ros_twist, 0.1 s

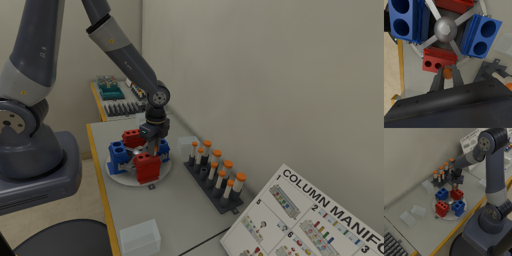R 413 -63 926, 0 0 -100, 87 50 0, 20. Base. Camera 195 -583 1363, 50 70 -50, 85 -50 15

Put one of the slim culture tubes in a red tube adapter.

twist: {linear: {x: 0.000, y: 0.000, z: 0.000}, angular: {x: 0.00, y: 0.00, z: 0.00}}
gripper: {position: 0.032}
cmd_vel: {linear: {x: 0.000, y: 0.000}, angular: {z: 0.00}}
